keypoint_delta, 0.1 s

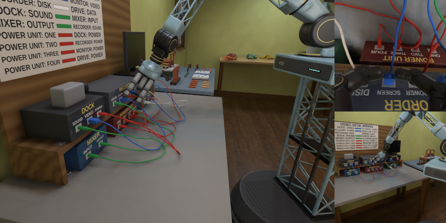R -130 280 972, -45 89 4, -16 -4 -99, 20, tips 0 -25 160, 30 124 158, 0 18 160, -30 125 157. Camera 421, 1 35 94, 100 -2 0

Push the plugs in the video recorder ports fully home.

R499500501500501494502501503t500503499i500501499m500500500r500500500
